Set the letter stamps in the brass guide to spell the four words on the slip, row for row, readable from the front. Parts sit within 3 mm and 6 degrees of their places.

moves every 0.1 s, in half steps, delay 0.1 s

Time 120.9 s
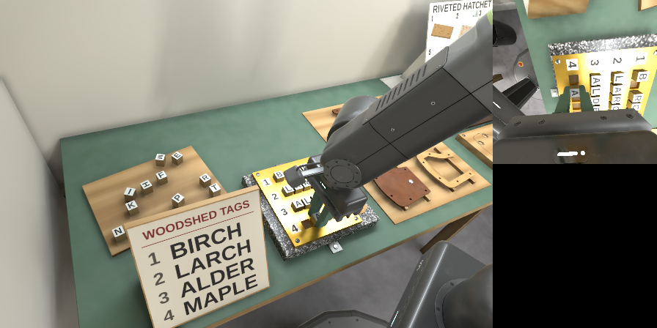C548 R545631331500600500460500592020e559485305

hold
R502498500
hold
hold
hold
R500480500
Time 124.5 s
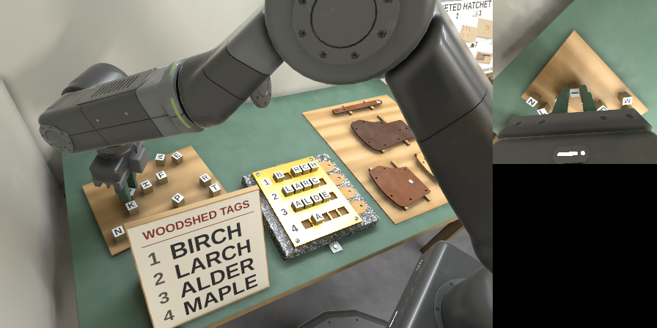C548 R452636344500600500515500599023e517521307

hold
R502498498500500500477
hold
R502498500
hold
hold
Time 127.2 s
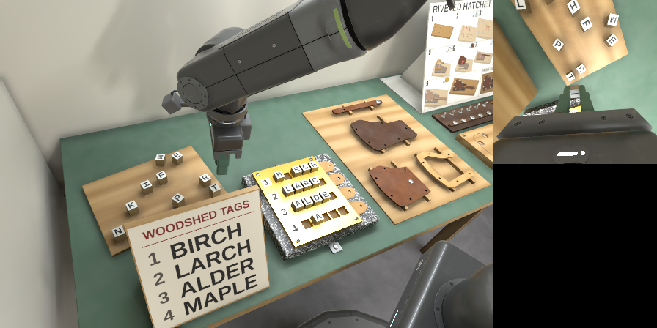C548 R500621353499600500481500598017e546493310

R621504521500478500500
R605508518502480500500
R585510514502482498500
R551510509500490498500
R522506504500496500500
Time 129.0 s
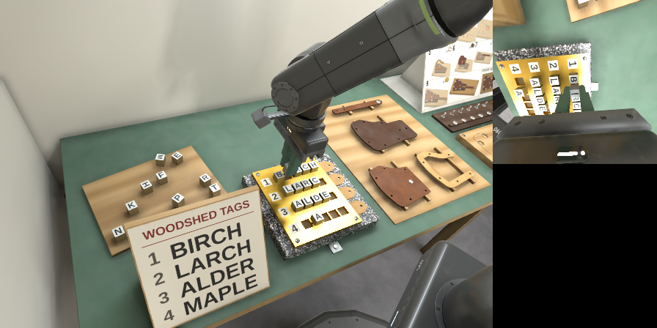C548 R532627358500600500460500592017e558489317

R502516498
R500512498
hold
hold
hold
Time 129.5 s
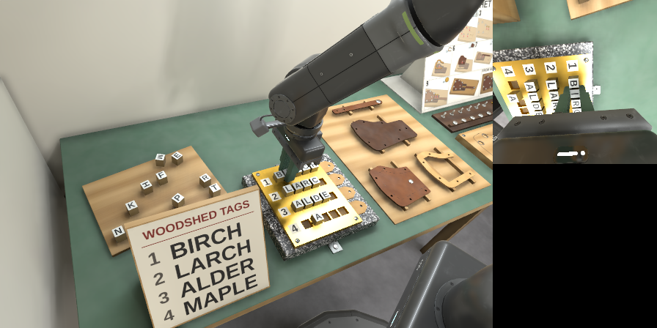C548 R532631358500600500460500592017e555491319

R502498498500500500510
R502498498500500500509
hold
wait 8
R502480500
R498464500500502500500
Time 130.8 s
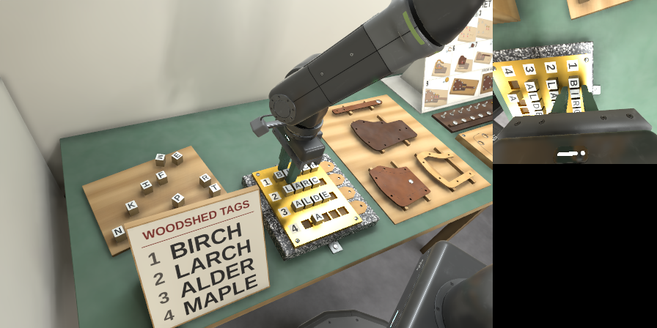C548 R532631358500600500460500592026e555491319

R484466497500508500500
R463476492500520500500
R425486489500540500500
R393490484500556500500
R375494482500566500500
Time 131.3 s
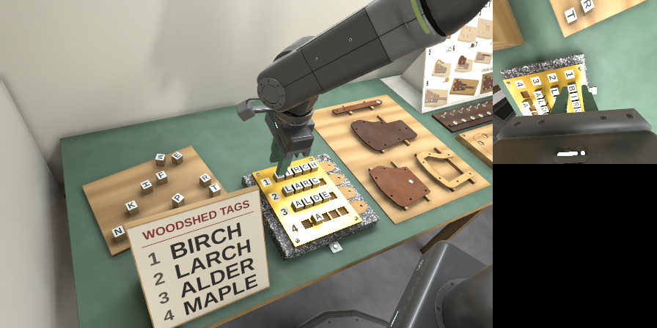C548 R523624357500600500476500597026e556489314

R369496482500570500500
R367498482500570500500
R367500482500570502500
R369506482500570502500
R373514482500570502500
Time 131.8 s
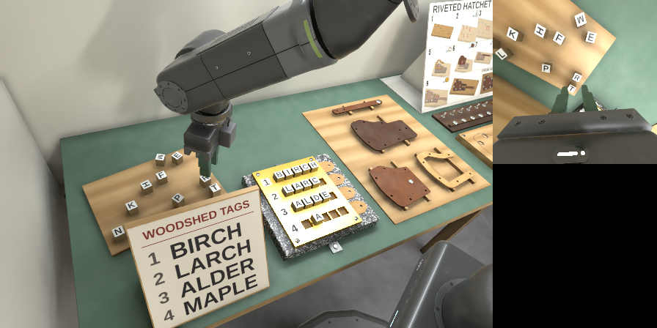C548 R487623352501600500539499592026e538499311

R389522484500562502500
R411526488500548502500
R446524493500530502500
R480518498
R498508500500504502500
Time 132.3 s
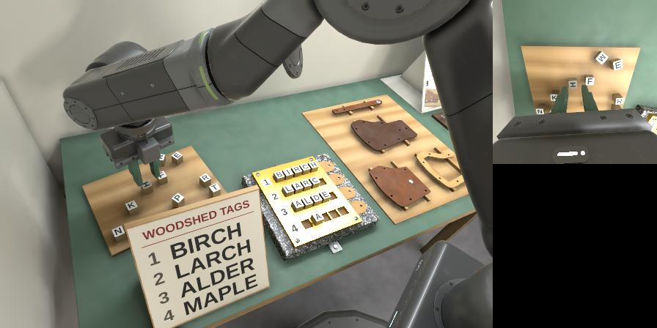C548 R460629349501600500578499562026e523514309

hold
hold
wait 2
R504498500
hold
hold
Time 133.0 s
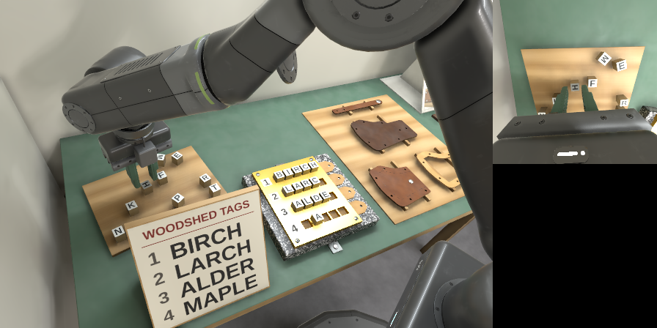C548 R460630349500600500579500561026e522515309

hold
R504510500
R504524500
R502526500
R502518500
R502508500
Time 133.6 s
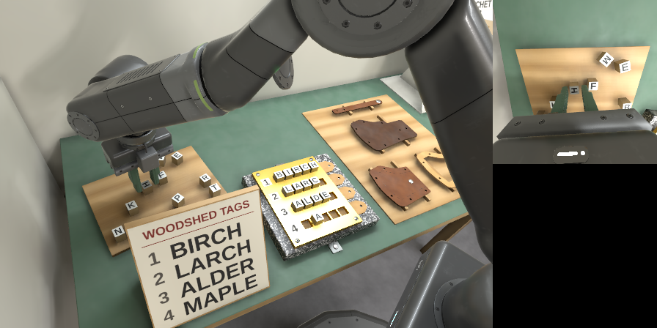C548 R460634349500600500579500561026e521517310

hold
hold
R502498500500500500474
hold
hold
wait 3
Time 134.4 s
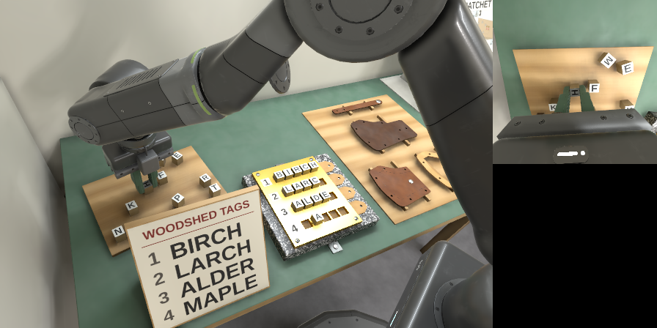C548 R460636349501600500579500561017e520518310

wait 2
R502472500
R506446501
R522440502500510500500
R544450502500524500500
R582462506500544500500
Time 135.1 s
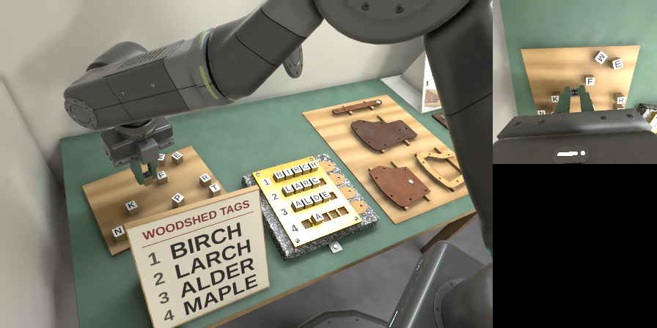C548 R461629349500600500580500560017e524513309

R616472509500564500500
R636482511500576500500
R642490511500578500500
R644496511500578500500
R644498511498580498500
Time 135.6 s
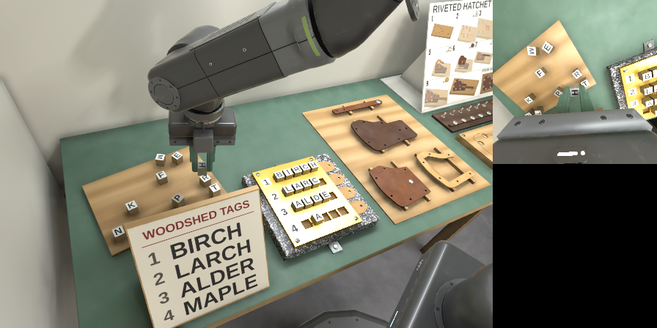C548 R492621351500600500600500503017e542496310

R642500511498580498500
R642500511500580500500
R642502509500580500500
R638504509500578498500
R622508509500568498500
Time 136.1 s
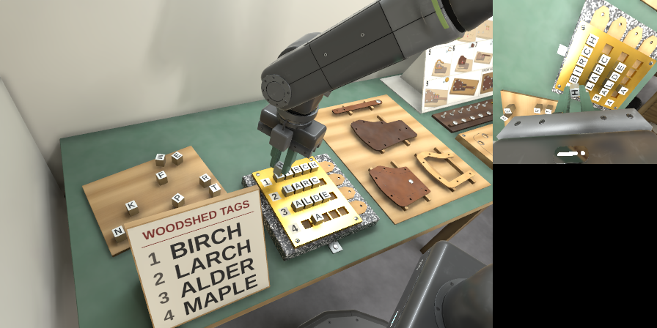C548 R531621354499600499574500433017e561486312

R598510507500554498500
R560510506500534498500
R524508502500514498500
hold
hold
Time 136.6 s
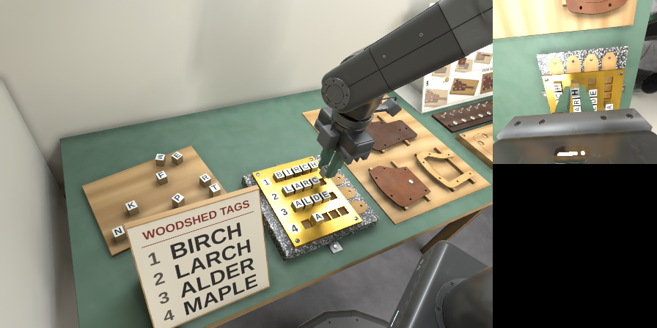C548 R552624356500600499540499408017e570484315

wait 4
R500500498
hold
R500500498
hold
hold
R500512498
R502522498
